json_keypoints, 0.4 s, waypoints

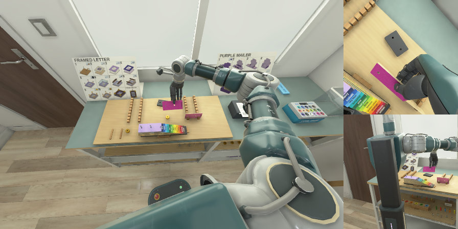R 550 -180 931, -58 18 -80, 80 -7 -60, 0, tips 16 40 124, 20 55 125, 4 53 125, -13 49 121, -28 51 109. Base. Head -18 56. Camera 122 -27 1466, 53 -17 -83, -31 -95 0
{"arm": {"points": [620.0, -201.7, 1026.2, 542.5, -179.6, 936.7, 558.4, -181.0, 924.8], "thumb": [15.5, 40.0, 124.3], "index": [20.4, 55.2, 125.4], "middle": [3.9, 52.5, 125.0], "ring": [-12.8, 49.2, 121.4], "little": [-28.0, 50.7, 109.4]}, "base": [0.0, 0.0, 0.000], "head": [-0.319, 0.977]}

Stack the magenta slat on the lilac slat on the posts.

{"arm": {"points": [610.5, -114.4, 986.2, 504.2, -82.6, 939.5, 513.9, -82.2, 922.0], "thumb": [16.3, 55.2, 118.2], "index": [20.2, 46.4, 122.3], "middle": [4.4, 49.3, 123.7], "ring": [-12.3, 47.6, 120.9]}, "base": [-0.2, -0.4, 0.000]}
